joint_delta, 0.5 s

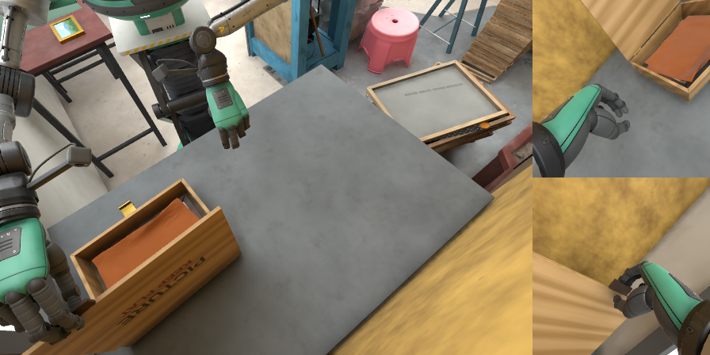R joints 62 28 -35 70 26 -43 21, 762 -238 1129, 57 2 -82, 82 6 57, 13, tips 16 37 121, 23 64 124, 6 65 123, -10 41 64, -21 39 58. L joints 89 39 -100 119 44 -77 90, 452 52 966, -1 -1 -100, -100 -1 1, 12, tips 15 -32 124, 24 -60 126, 6 -60 125, -10 -40 66, -21 -39 59. Torso joints 322. Base. Camera 896 9 1537, -47 13 -87, 38 92 -6

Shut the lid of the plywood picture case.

R309656581791492451590519t498487504i501505501m500504503r500500501l500500502 L500500500500500499500488t500495500i500504500m500504500r500499500l500500501 B500500500
